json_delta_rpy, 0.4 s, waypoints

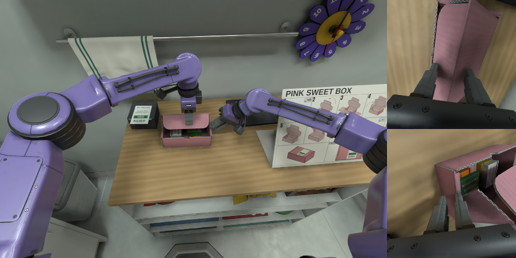R 580 -121 920, 19 57 -80, -4 82 58, 16. L 573 -11 990, 6 -1 -100, 100 0 6, 48. Base. Camera 124 -4 1441, 65 -4 -76, -5 -100 0

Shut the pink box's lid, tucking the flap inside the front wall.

{"right": {"position": {"x": 0.2, "y": 0.2, "z": -8.9}, "rotation": {"roll": -1.0, "pitch": 0.4, "yaw": 0.3}, "grip": 0.16}, "left": {"position": {"x": 4.2, "y": -0.3, "z": -30.2}, "rotation": {"roll": 0.3, "pitch": -7.0, "yaw": -0.1}, "grip": 0.49}}
